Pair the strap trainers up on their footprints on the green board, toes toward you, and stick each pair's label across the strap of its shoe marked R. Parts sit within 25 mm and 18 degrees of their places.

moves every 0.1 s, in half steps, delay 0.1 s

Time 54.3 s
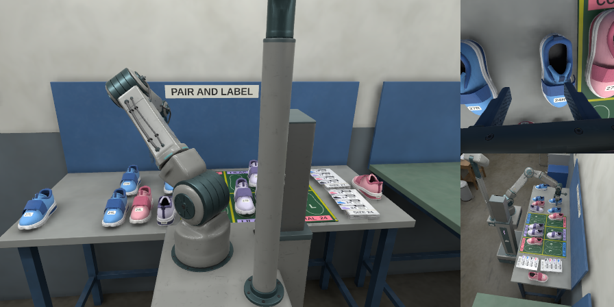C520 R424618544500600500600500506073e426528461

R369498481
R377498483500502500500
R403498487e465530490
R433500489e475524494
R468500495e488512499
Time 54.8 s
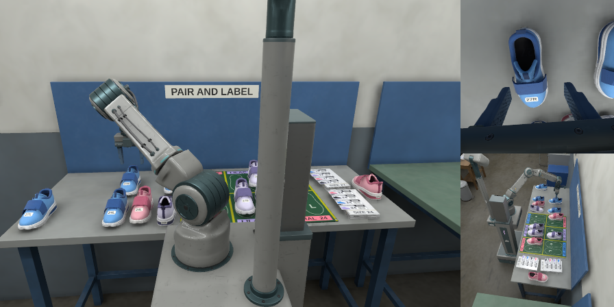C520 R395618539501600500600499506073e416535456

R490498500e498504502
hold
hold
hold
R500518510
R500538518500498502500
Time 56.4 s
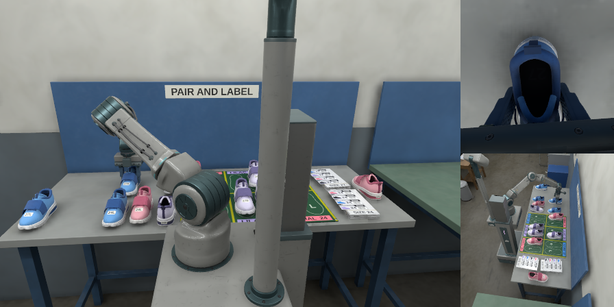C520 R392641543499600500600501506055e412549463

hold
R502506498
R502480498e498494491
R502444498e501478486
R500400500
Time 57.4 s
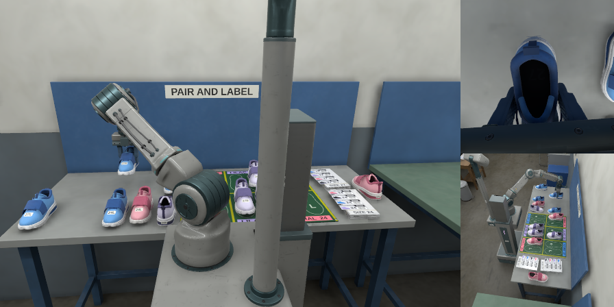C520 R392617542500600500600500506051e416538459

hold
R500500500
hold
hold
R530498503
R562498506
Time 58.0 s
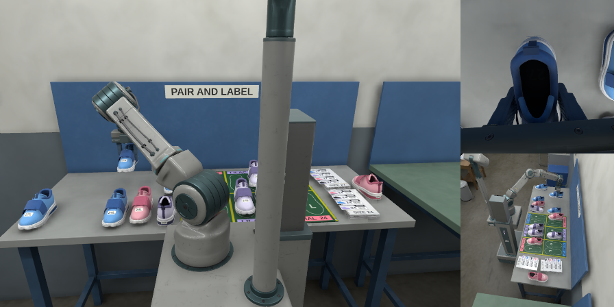C520 R392615543500600500600500506051e416538459

R600498510
R620498514e533470507
R634498515
R636498514
R636498514
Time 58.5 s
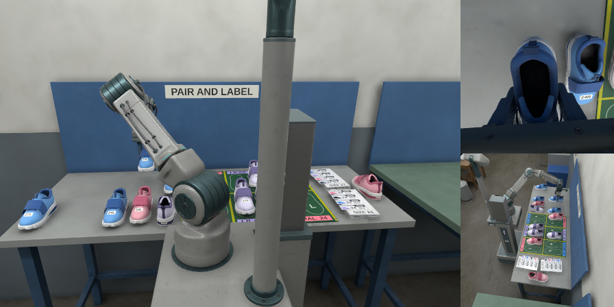C520 R416615545499600500600501506051e423531461

R636498514
R636498514e547484527
R636498514e547490529
R634498514e550494532
R636498514500498498500e556496533
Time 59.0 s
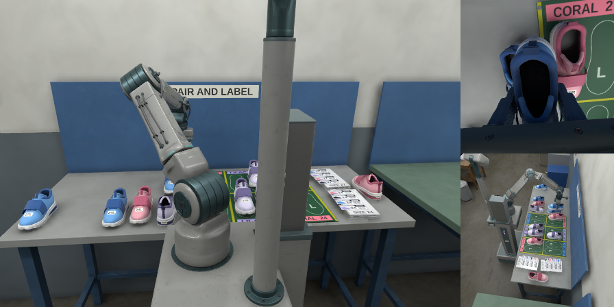C520 R451614549499600500600501507051e436525467

R636498514e560498536
R636498516e561502538
R636496516e565508539
R636498514e567512540
R636498514e571516538
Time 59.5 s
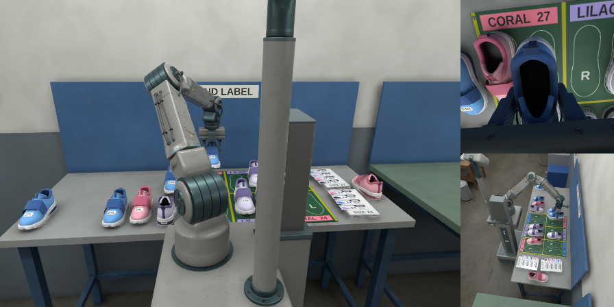C520 R485614553500600500600500508051e451525477

R636496514e573518539
R636498514e578524538
R634498514e582528537
R634498515502498500500e587534534
R636498514
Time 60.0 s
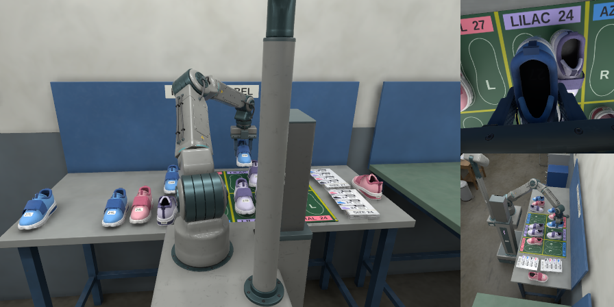C520 R519614556500600499600500507051e470531487

R636498514
R630504513500500498500
R602534510
R568568509
R531592507
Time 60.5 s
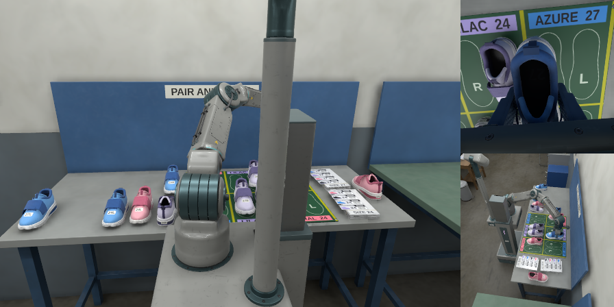C520 R551616560500600499600500508051e494543494

R510598502
R498586500
R498566500e495532513
R498544500
R500530500500500500513
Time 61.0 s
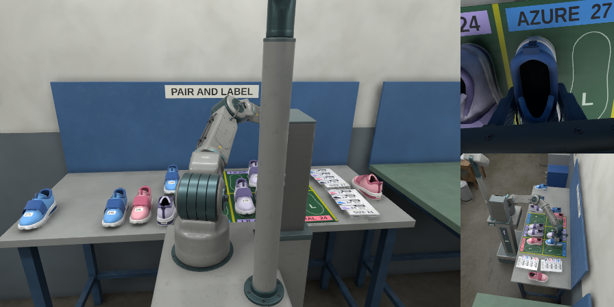C520 R555638561500600500600500508051e498553498

R498514500
R500510500
hold
hold
hold
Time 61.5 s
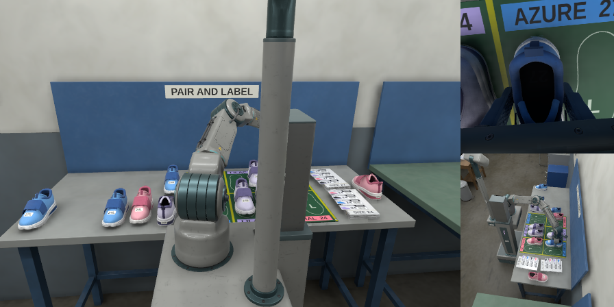C520 R555642561500600500600500508064e498556499

R500470500
R498440498
R495410497
R481406492500500500508
R449418482
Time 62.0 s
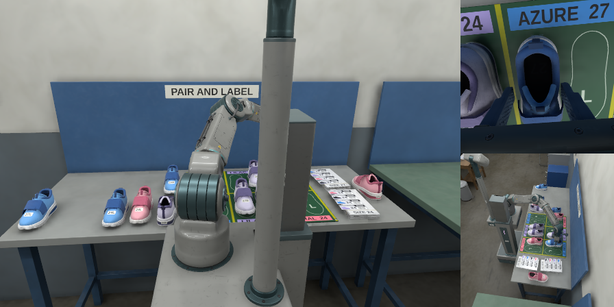C520 R555632560500600500600500508064e497550497

R411444468e416426471
R384472460e397428467
R373490455500502500500e394434460
R369498452e402440454
R369500452e409448449
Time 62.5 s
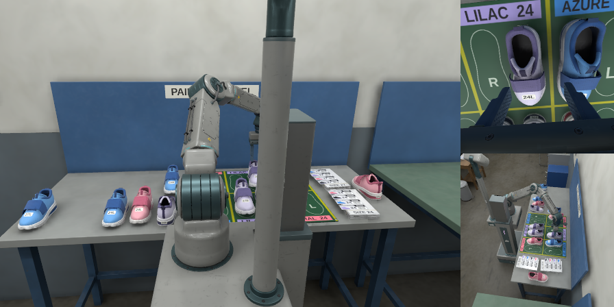C520 R533619553500600501600500508072e478533489

R369500452e416454446
R369500454e420458443
R369498454e425462440
R371498453e432468438
R371500453e436472437
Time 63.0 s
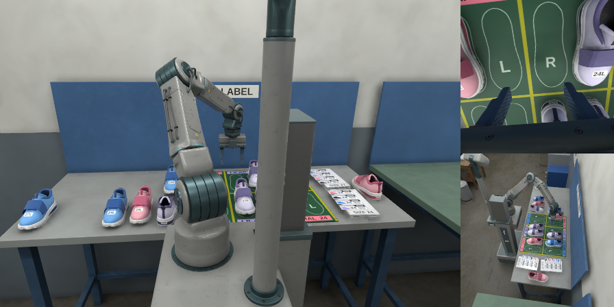C520 R500619541500600501600499507072e456521474

R369500452498502502500e441476436
R369500454e444478436
R369500454e447482435
R371498455e449486435
R371498453
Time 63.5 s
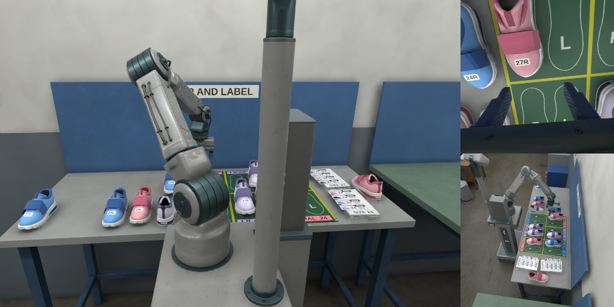C520 R467619529500600500600500507072e441514458

R371498453
R369500452
R369500454
R369500454e455508445
R371498455500502500500e454512447
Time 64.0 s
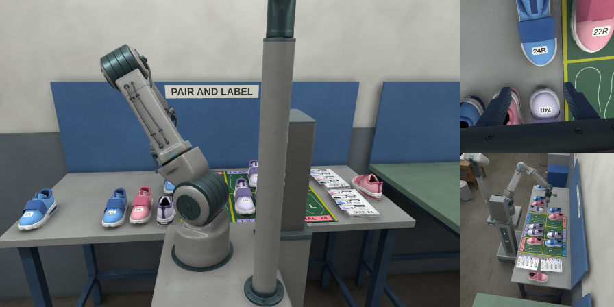C520 R435619517500600500600500507072e430513442

R371498453e456516449
R369498454e459518454
R369500454e458522458
R369500454e459526462
R371500455e459530464
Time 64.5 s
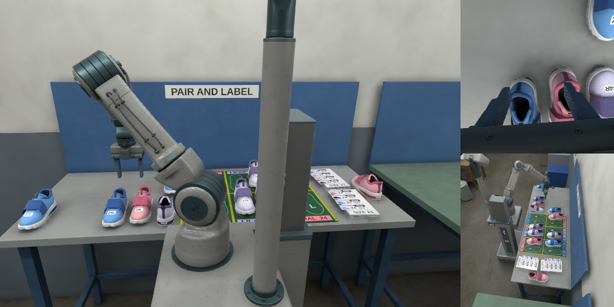C520 R402618506501600501600499506072e419517429

R371498453e460534469
R371498455e459538472
R371500455500502502500
R371500455
R371498455
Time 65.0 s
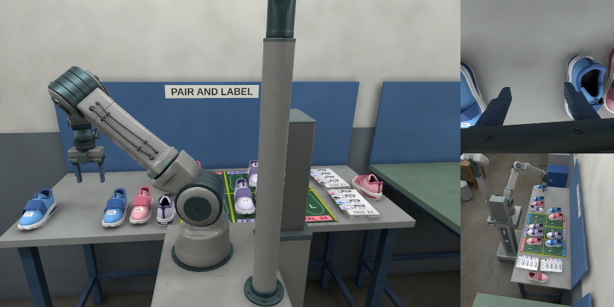C520 R369618494500600501600500505072e409526422

R371498453
R379498457
R390500461
R408498469
R430500476e475550513
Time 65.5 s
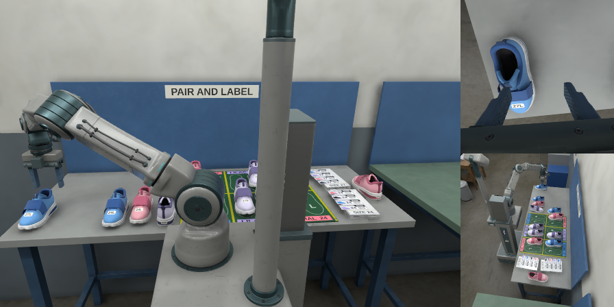C520 R338618482500600500600500505072e399540421

R460500487
R485500495
hold
hold
hold
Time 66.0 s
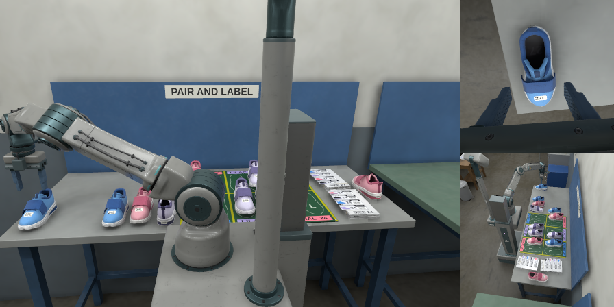C520 R328618479500600500600500505072e396547423

R499518512
R502536521
R501560523
R499572512500498500500
R499578506
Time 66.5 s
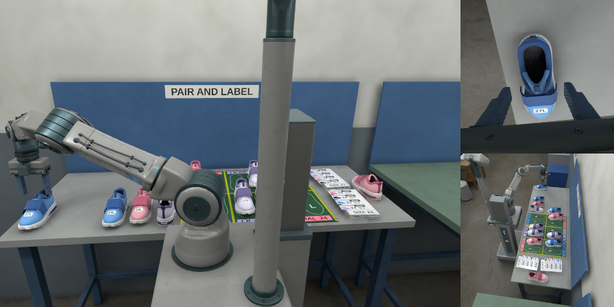C520 R328626482500600500600500505072e395550425

R500576502
R500562500
R500544498500500500466
R500524500
R500514500
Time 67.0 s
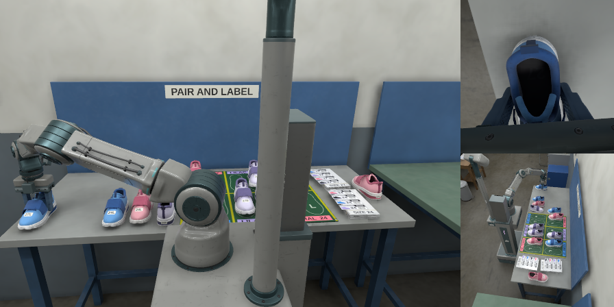C520 R328641483500600500600500505057e392557426

hold
hold
R498512500
R498506500
R498480500
R498444500
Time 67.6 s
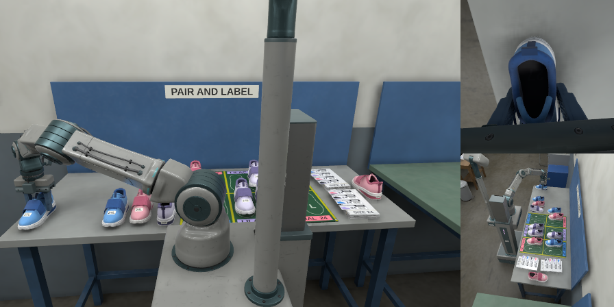C520 R328641483499600500600501506051e392558427

R500398500e513460495
R502376498
R502394498
R502424500
R502462502
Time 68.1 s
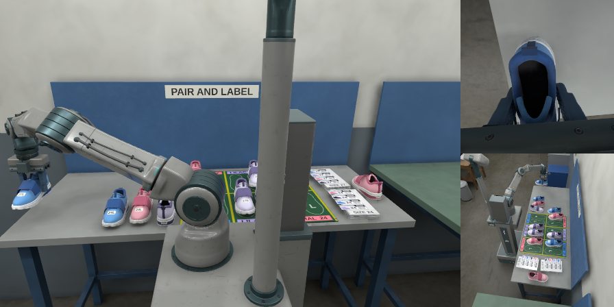C520 R328620483500600501600500506051e395549426

hold
R500498500
hold
hold
B497500501
R500500500 B488500501
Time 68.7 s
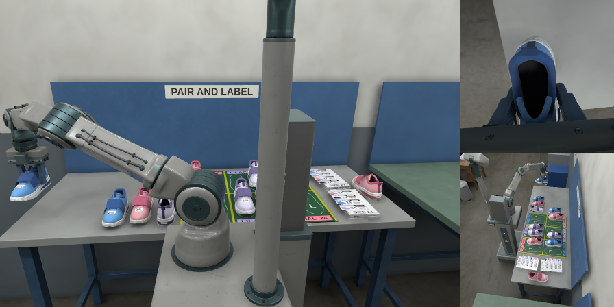C520 R328615483500600500600500505050e396547427

B475500501
B461500500
B449500500
B441500501
B435500501
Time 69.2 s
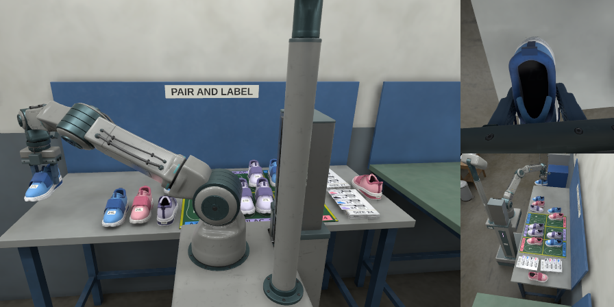C520 R342615484500600500600500505050e410547428

B432500501
B432500501
B436500501
B443500501
B453500500
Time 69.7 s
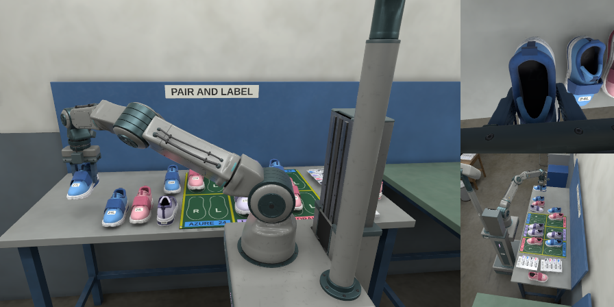C520 R375615487500600500600500506050e443547430

B464500500
B477500500
hold
hold
hold
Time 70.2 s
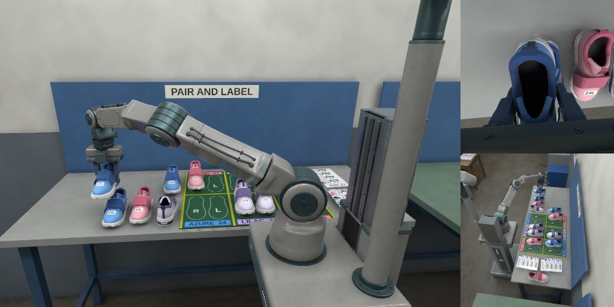C520 R392615488500600500600500506050e460547432

hold
hold
hold
R504500501
R528498510
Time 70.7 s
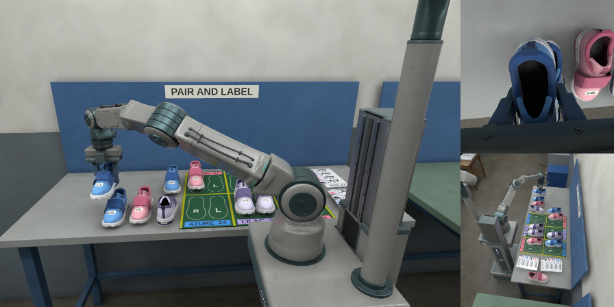C520 R391615488500600500600500506050e459547432

R556498523
R588496536
R611498545
R624498548
R626498549e539446500
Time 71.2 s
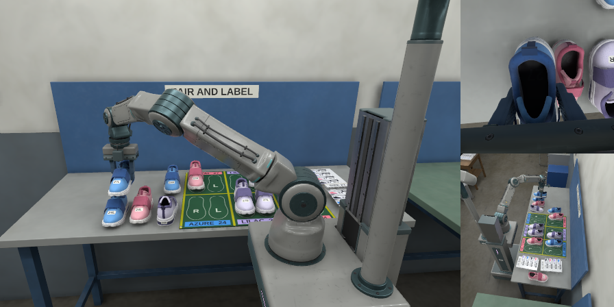C520 R407615494499600500600501506050e465537429

R624498550e538454506
R624498550e538458515
R626498551500498500500e540458521
R626498549
R626498551
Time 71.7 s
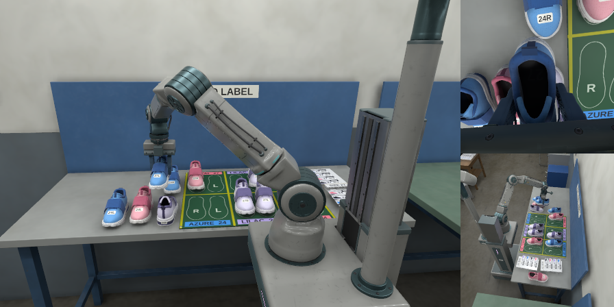C520 R438614507499600500600501506050e475524432

R624498550
R624498550500500498500
R624498550
R624498550e534486540
R624498550e533490544
